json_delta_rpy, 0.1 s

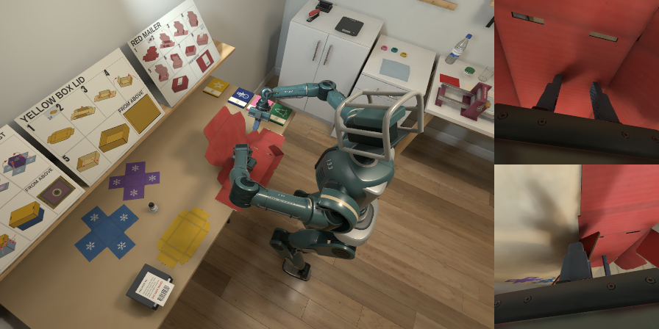R 527 -162 849, -7 64 -77, -99 -11 -1, 0. L 467 40 817, 0 -26 -97, 100 -2 0, 44. Base. Camera 168 716 1957, 22 -51 -83, -88 -48 6

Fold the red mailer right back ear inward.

{"right": {"position": {"x": -8.3, "y": 10.9, "z": 5.1}, "rotation": {"roll": 0.1, "pitch": 0.0, "yaw": -3.2}}, "left": {"grip": 0.41}}
